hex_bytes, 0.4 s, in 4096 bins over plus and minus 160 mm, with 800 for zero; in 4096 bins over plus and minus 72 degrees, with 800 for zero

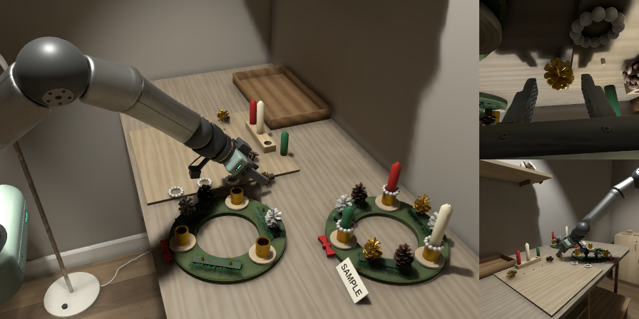R 38 644 859, 64 72 25, -37 0 93, 50. Camera 1572, -1 57 82, 100 1 0

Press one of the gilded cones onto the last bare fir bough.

8018088F48008008008AB
